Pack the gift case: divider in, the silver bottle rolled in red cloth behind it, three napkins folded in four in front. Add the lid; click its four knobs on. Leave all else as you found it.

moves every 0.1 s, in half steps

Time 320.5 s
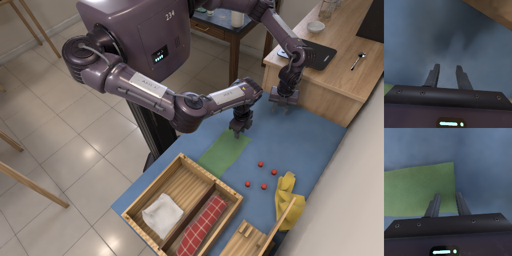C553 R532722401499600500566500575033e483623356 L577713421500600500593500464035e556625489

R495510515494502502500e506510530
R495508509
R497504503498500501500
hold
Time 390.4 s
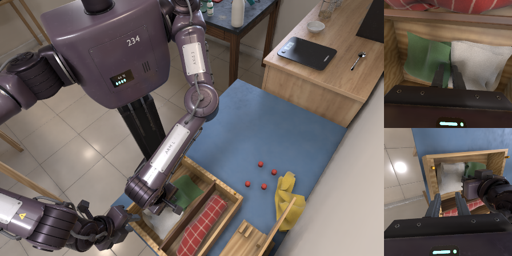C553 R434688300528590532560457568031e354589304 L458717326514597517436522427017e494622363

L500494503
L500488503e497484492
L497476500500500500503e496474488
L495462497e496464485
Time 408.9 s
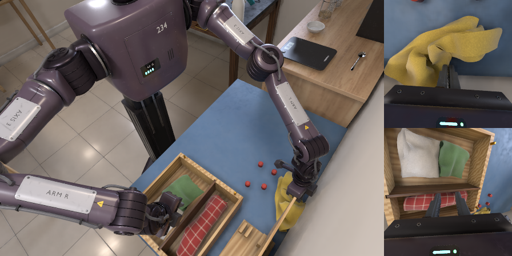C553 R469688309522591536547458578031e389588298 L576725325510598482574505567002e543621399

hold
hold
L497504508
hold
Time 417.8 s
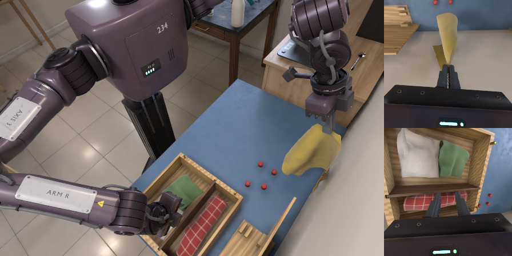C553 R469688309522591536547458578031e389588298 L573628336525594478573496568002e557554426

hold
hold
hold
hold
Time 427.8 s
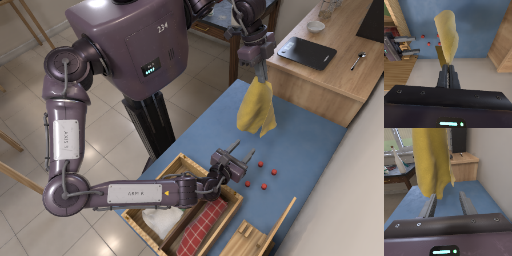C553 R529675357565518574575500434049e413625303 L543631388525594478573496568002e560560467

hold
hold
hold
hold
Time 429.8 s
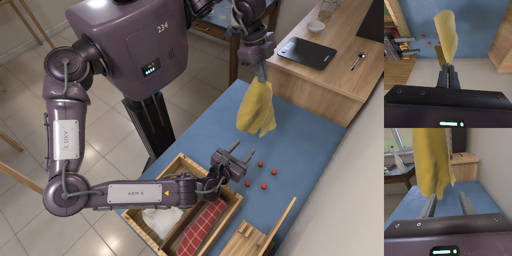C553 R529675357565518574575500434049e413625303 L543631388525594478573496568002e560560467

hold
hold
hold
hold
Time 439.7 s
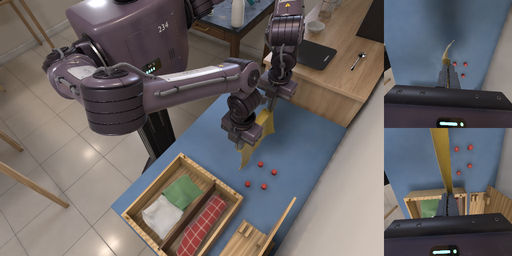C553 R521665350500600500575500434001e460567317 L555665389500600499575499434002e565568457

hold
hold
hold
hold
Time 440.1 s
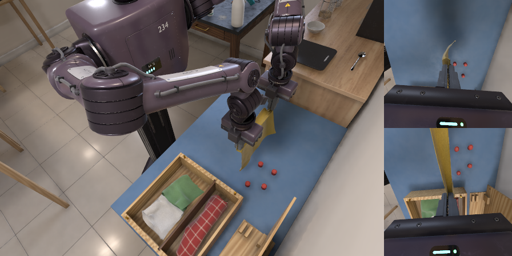C553 R521665350500600500575500434001e460567317 L555665389500600499575499434002e565568457

hold
hold
hold
hold
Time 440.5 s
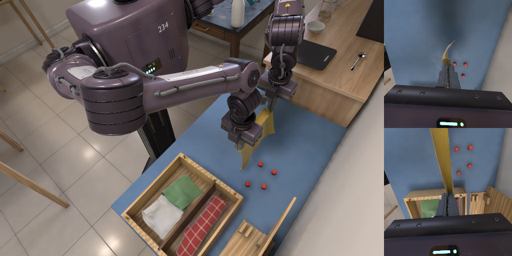C553 R521665350500600500575500434001e460567317 L555665389500600499575499434002e565568457

hold
hold
hold
hold
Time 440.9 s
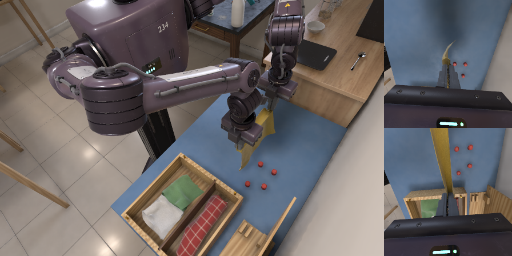C553 R521665350500600500575500434001e460567317 L555665389500600499575499434002e565568457

hold
hold
hold
hold
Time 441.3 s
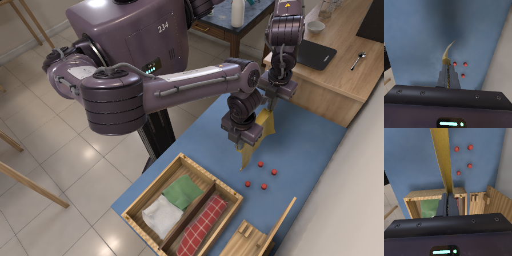C553 R521665350500600500575500434001e460567317 L555665389500600499575499434002e565568457

hold
R496500500
R493504504 L494504505
R489510508 L489510510
R483520516 L482520516
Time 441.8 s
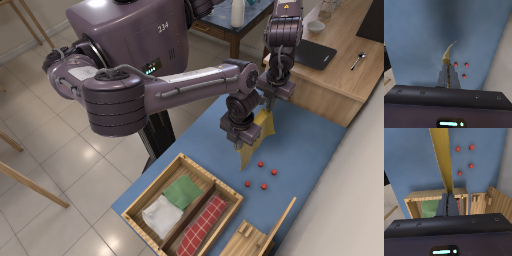C553 R520667352500600500575500434001e460568317 L553667390500600500575500434002e565569457

R475530522 L475530522
R472536524497500499500 L473536526498500496500
R472538524495500496500 L473538526497500495500e506534512
R472538524495500496500 L472538524495500496500e506544515
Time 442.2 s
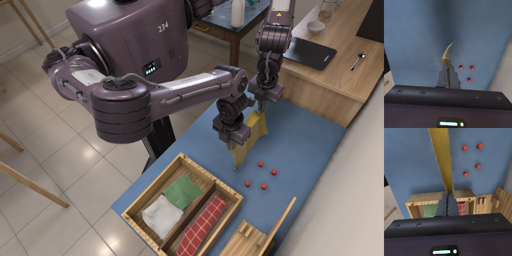C553 R515675357502600498575497434001e462572317 L548675395502600498575497434002e566574460

R470540525495500496500 L472540524495500496500e505544518
R471540522495500494500 L474538523495500494500e502542512
R471540522495500494500 L474538523496498493500e503538514
R470538520495500494500 L471538522495498494500e501540511
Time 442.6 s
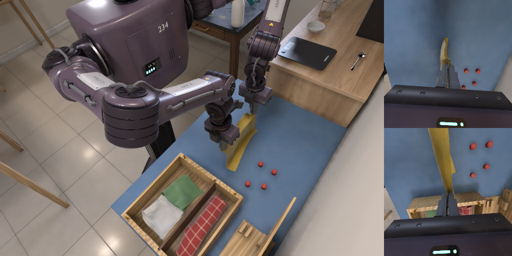C553 R509684362506600494575491434001e464577317 L542684400507600494575491435002e567583464

R470538520495500494500 L472538524495500494500e499538516
R470538525495500496500 L472538524496502493500e497534511
R469538523495500496500 L472538524495500494500e496532513
R469538523495500494500 L472538524495500494500e493532513
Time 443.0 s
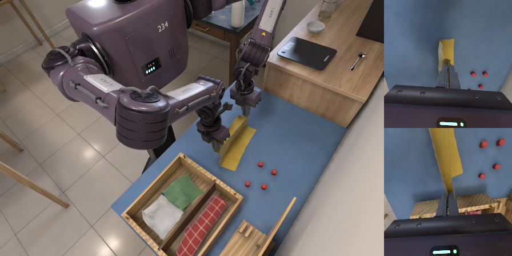C553 R503693368510599491574486434001e467582319 L536693406511599490574485435002e567591467

R469538523495500494500 L472538524495500496500e493532517
R469536523495500494500 L470536525495500496500e491528518
R469538523495500494500 L470538525496500493500e491534518
R472536524495500494500 L470538525495500494500e486530525
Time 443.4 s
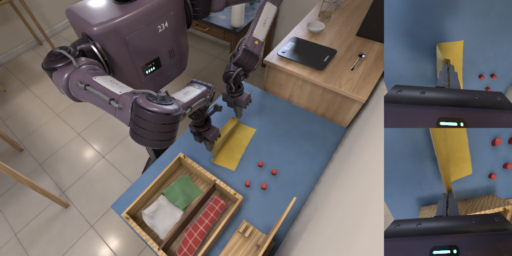C553 R497702373515598487574480435001e471589324 L530702411515598487574480435002e565599471

R472536524495500494500e512546519 L472538524495500494500e484530531
R469538523495500494500e504562512 L472538524494500492500e482528534
R469536523495500494500e500566513 L471536522494500492500e482522534
R469536523495500494500e498568514 L471536522495500494500e482518530
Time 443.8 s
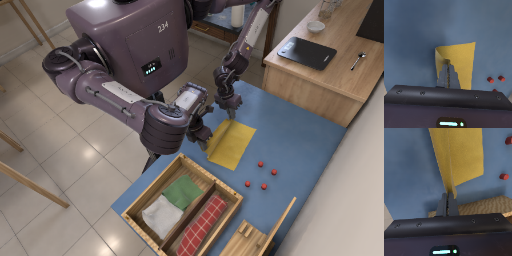C553 R492709378519597483573475436001e473601327 L525709416519597483573474436002e561605478

R469536523495500494500e496570518 L472538524495502494500e484518522
R469536523495500494500e493566522 L472538524494502492500e490526507
R470536525495500494500e496558527 L473536526494500492500e494536492
R469534523495500494500e493556526 L473534526495500494500e493542483
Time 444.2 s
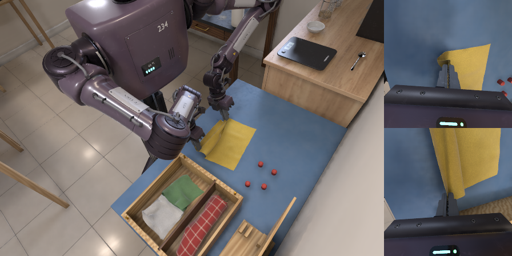C553 R485719384524595479571468437001e472616332 L518719422524595480571469437002e559611479

R473530521495500496500e488554520 L475530522495500496500e493544483
R477522517e490540516 L481522515495500496500e492536489
R484514508497500499500 L487514509e492526493
R492506502 L494506505
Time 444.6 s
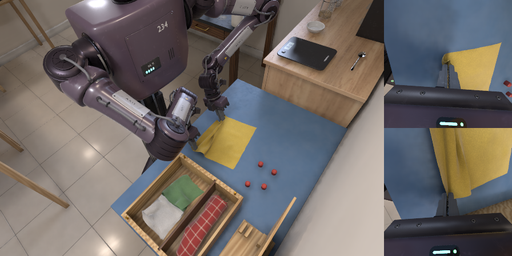C553 R481723387525594477571466438001e470624336 L514723425525594477571466438002e557619476

R496502500
hold
hold
R496494500 L496494505
R495490503501498502500 L490488507501498502500e494496514
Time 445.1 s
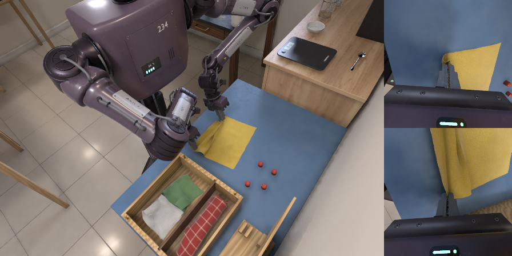C553 R481723387525594477571466438001e470625336 L514723425526594477571466438002e557620476

R492484506502496504500 L482480514502496504500e489494526
R489478508503496505500 L478474518503496505500e487490527
R485482510501494506500 L474480523503494505500e486496525
R482492514501494506500 L468490526503492505500e483508520
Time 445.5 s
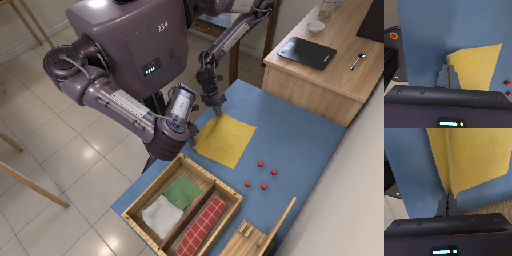C553 R479719389522595480574470440001e470623335 L510719429523595480574470440002e555618482

R480500517501492506500 L465500527503492505500e483516516
R478506518501492506500 L465508527502492504500e481524512
R479514516500492504500 L468516526502492504500e481524510
R482518514499492503500 L473520521499492503500e482520509
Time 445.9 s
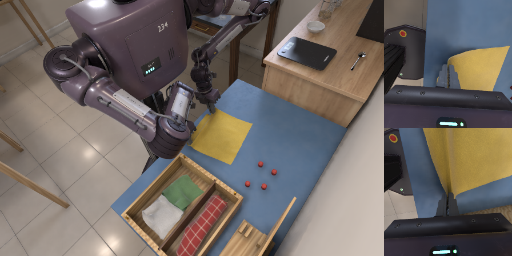C553 R475721393519596482579474444001e471625338 L503720435520596483579474444002e550623485

R487514509501494502500 L482518514498494501500e484514508
R491510505501496502500 L489512508500496500500e489508506
L493506504e495504503
L496500502500498500500
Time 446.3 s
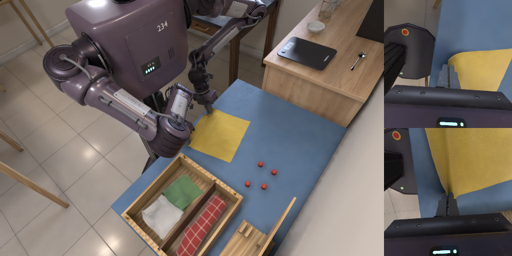C553 R473723394519597483581475447001e470626339 L500723437520596483581474447002e548626486

hold
hold
R497500499500500500528 L498500501500500500526
hold
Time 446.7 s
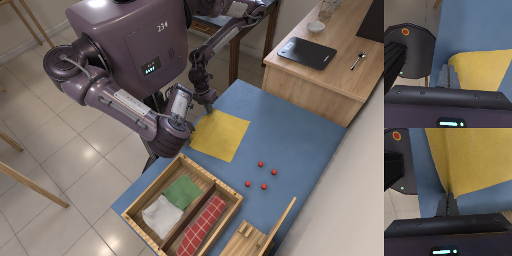C553 R473723394519597483581475447001e470626339 L500724437519597482581474447002e548626486

hold
hold
hold
hold
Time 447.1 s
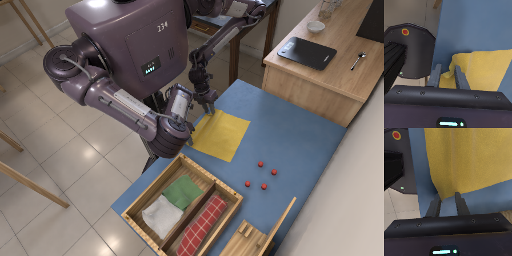C553 R473723394519597483581475447029e470626338 L500724437519597483581474447028e548625486

hold
Re489516497
Re474530489
R498498501e468536485 L496498500
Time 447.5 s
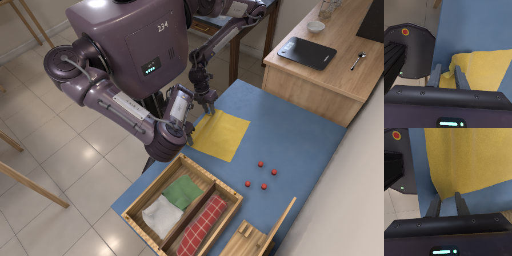C553 R473723394518597483581475447029e468629337 L500724437519597482581474447028e548626486

R497494499e485514490 L496494500
R499490498502500504500e503490492 L495488503
R502480499506500508500e504478482 L494480505
R504472498510500511500 L491472505
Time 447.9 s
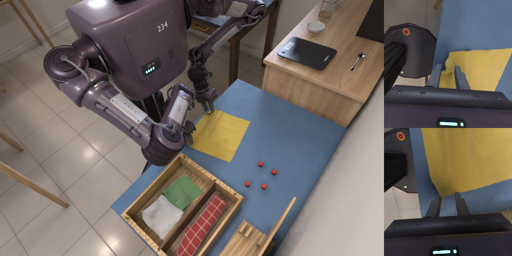C553 R474720394515598486582480446029e466629334 L499720438519597482581474447028e548625487

R503468494511500512500e485484463 L491466505
R505466493511500512503e490476464 L492464502502500499503e491494518
R515466494511498512500e507456474 L501466493505498504500
R528468497511496512506e515448481 L512468485507496510507
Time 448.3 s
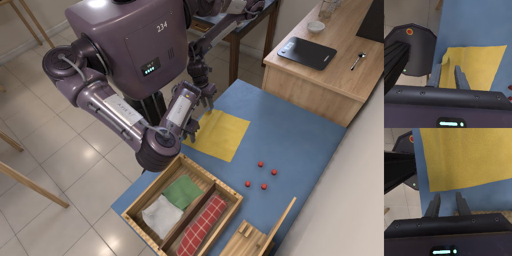C553 R477713393505600495584493446036e465622327 L499713437517597485582478448032e547622490

R528480501509498509500e511464492 L513478477506498511500
R521492501 L511490483505498506500
R516496501501498502500 L506494486505498506500
R514496502501498502500 L503496485504498507500
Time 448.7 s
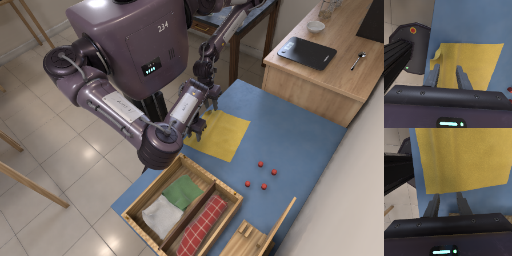C553 R482711393501600498585498447035e467617326 L502711433511599489584485448035e551611492

R514496502501498502500 L507496492505498506500
R516498501501498502500 L509496491505498506500
R518498500503498501500 L514496493505498506500
R527502504503496501500 L520502487506496508500
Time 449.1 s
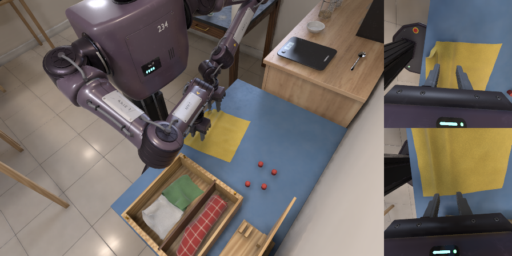C553 R486710393500600500586500449035e468616327 L506710430507600493585490449035e552610491

R539508505500496500500 L525510478509496509500
R540510508500496500500 L528514476509496509500
R535508506500496500500 L523512479508496507500
R522506504 L514508484505496506500
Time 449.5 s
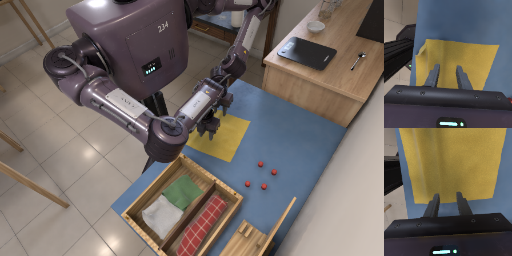C553 R495712394499600499587500451035e470616331 L512713425501600499587498451035e554616484

R508502503 L504504491504498503500
hold
L497498499
R497500499
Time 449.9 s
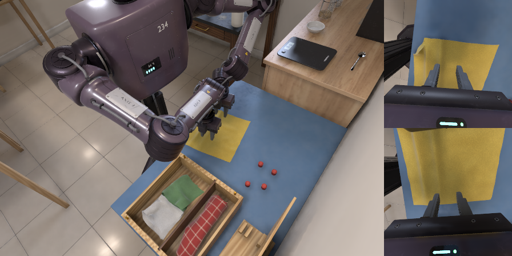C553 R496713394500600499587500451035e471616331 L512713425500600500588500452035e555618482

R500504500 L498502501
R500514500 L500514500
R501528502 L502530499
R503544501 L502544499
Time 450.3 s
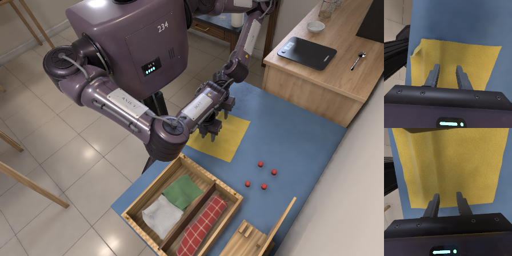C553 R496718395499600499587500451035e471618332 L513718424500600500588500452035e554619482

R503550501 L502550499
R501538502 L500538500
R498520501 L498520501
hold
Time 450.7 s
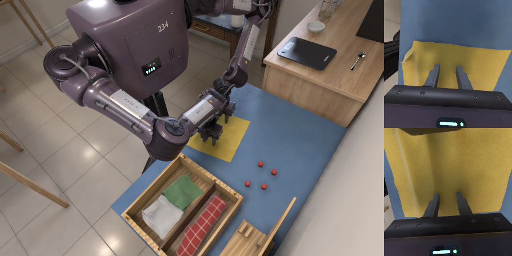C553 R497725395499600499587500451035e470622335 L514725424500600500588500452035e553622482

R497500499
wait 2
L498500501
R498502501 L498504501
R498504501 L497506499
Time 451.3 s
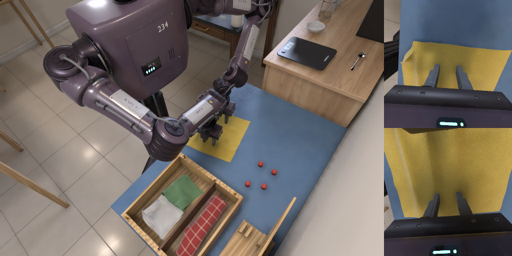C553 R497725395500600499587500451035e470623335 L514725425500600500588500452035e553622482

R498506501 L497506499
hold
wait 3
R498504501500500500495 L497506499500500500495
L497504499
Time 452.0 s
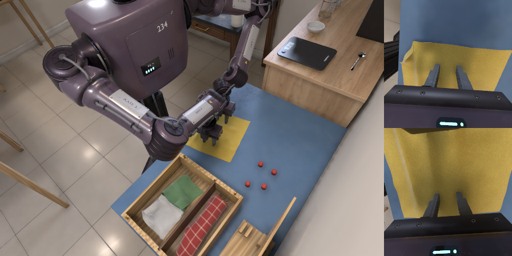C553 R497725395500600499587500451036e470623335 L513726425500600500587500452035e553622482

R497504499500498500494 L499504498
hold
hold
hold
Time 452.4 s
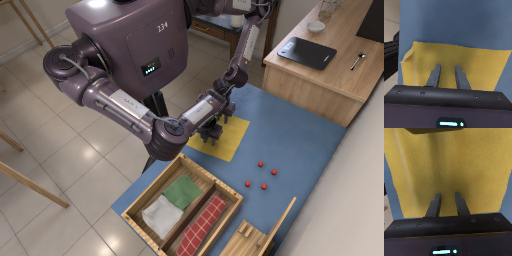C553 R497725395500600499588500452030e470623335 L514726424500600500587500452030e553622482

R497504499500502500495 L498506501499500498495
R499504498 L500506500
R499504498501500502495 L500506500500500500495
L502506499
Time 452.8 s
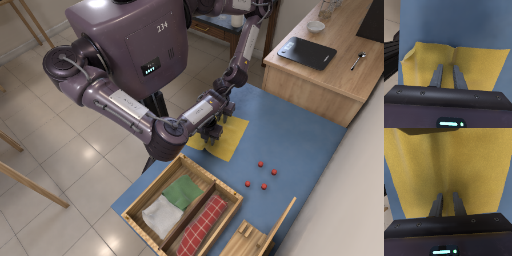C553 R497725395500600500588500452021e470623335 L513726424500600500587500451022e553622482

R499504498500500500494 L504506498500498500494
hold
hold
hold
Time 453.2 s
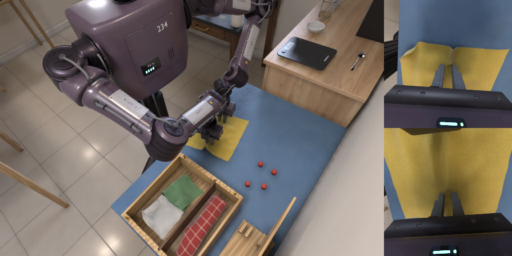C553 R498725395500600500588500452015e470623335 L514726424500600500588500452016e553621482

R499504498500500500495 L500506500499500498494
L502506499
R499504498500500500497 L503506501502500499497
hold
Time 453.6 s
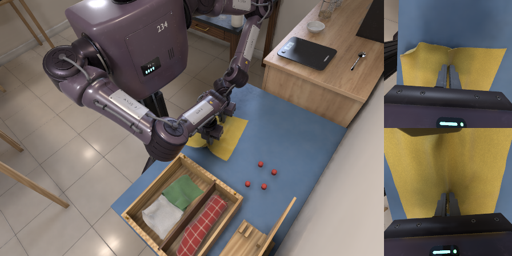C553 R498725395500600500588500452005e470623334 L514726424500600500588500452005e553622482

R498504496498500501495 L502506499500500500495
hold
R498506496
hold
hold
R498504496
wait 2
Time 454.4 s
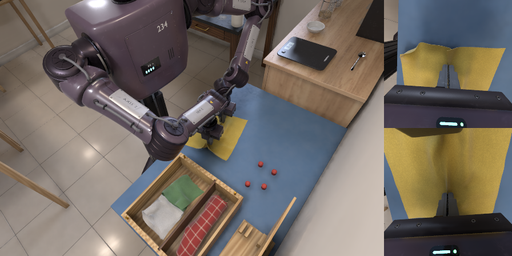C553 R498725394500600500588500452001e470623335 L514725424500600500587500452002e553622482

R498506496
L503504501
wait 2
R498500496 L503502501
R498496496 L503496501
R499486498 L502486499
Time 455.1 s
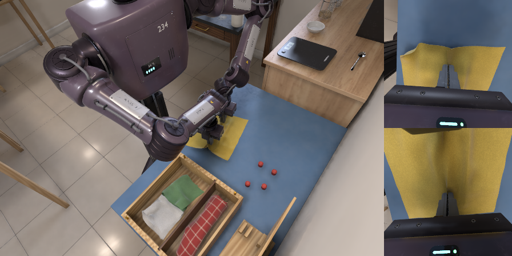C553 R498725394500600500588500452001e470622335 L514725424499600500588500452002e553621482

R497476499 L500476500501498497500
R495468498 L498468501
R497462499502502499500 L498462501
R498454496 L501454497
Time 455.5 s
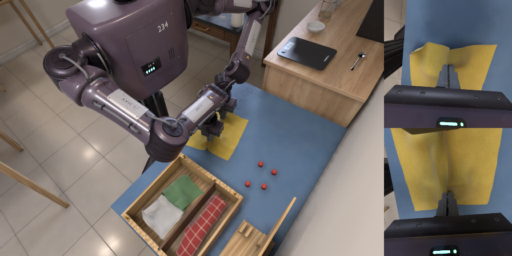C553 R498717394500600500587500451001e470620332 L515717424500600500588499452002e554619482

R499448494 L501448493500502500500
R501446493498502501500e511462490 L503446492
R502444490497504499500e517446493 L504446491501504497500
R503444489498506496500e511448490 L509446486500506496500
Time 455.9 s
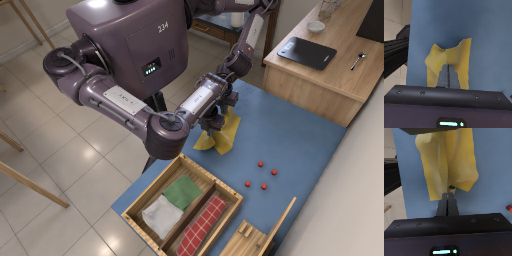C553 R499705392501600499586499449001e472611329 L516705421501600499587498450002e556617481

R502448486497506495500e507446487 L509448482497506495500
R502454478495508494500e506444490 L511452474496508493500e516496471
R504458473494510492500e505442493 L513458468494510489500e520496460
R506468465492510489500e503444492 L514468459493510486500e526494450
